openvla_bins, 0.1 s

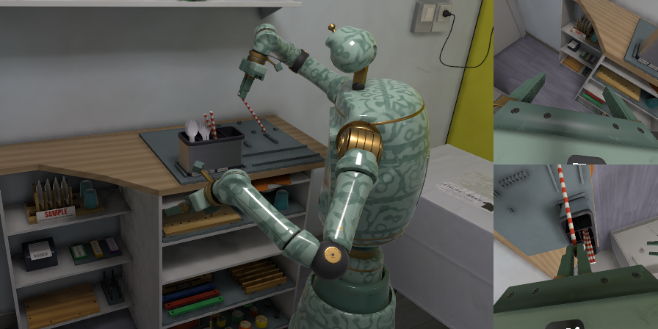R -16 -247 1740, -39 88 26, 41 42 -81, 8. L -171 109 1381, -68 26 69, 62 -30 73, 110. Base. Camera 782, 7 -91 -42

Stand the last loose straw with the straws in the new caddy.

126 120 115 122 123 140 20 128 128 128 128 128 128 255 128 128 128
